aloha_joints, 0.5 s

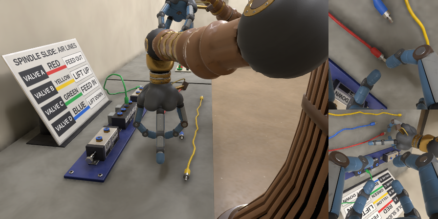R joints 81 39 -94 136 70 -87 8, 480 -93 310, 10 64 -76, 70 50 51, 61, tips 0 -41 179, 40 0 179, 0 40 179, -40 0 179. L joints 63 51 -118 114 44 -85 73, 483 175 40, 0 0 -100, -98 -17 0, 21, tips 0 21 163, 143 0 160, 0 -20 163, -143 0 160. Torso joints 555. Base. Camera 359 855 414, 15 -91 -38, -99 -16 0
[1.103, 0.896, -2.058, 1.985, 0.760, -1.483, 1.266, 0.11, 0.000, 0.021, 0.163, 0.143, 0.000, 0.160, 0.000, -0.020, 0.163, -0.143, 0.000, 0.160, 1.409, 0.684, -1.648, 2.375, 1.222, -1.521, 0.132, 0.31, 0.000, -0.041, 0.179, 0.040, 0.000, 0.179, 0.000, 0.040, 0.179, -0.040, 0.000, 0.179, 0.555, 0.000, 0.000, 0.000]

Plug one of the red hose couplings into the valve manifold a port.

[1.108, 0.870, -2.087, 1.934, 0.731, -1.443, 1.257, 0.11, 0.000, 0.021, 0.163, 0.148, 0.000, 0.156, 0.000, -0.021, 0.163, -0.147, 0.000, 0.156, 1.409, 0.684, -1.648, 2.375, 1.222, -1.521, 0.132, 0.31, 0.000, -0.041, 0.179, 0.040, 0.000, 0.179, 0.000, 0.040, 0.179, -0.041, 0.000, 0.179, 0.555, 0.000, 0.000, 0.000]
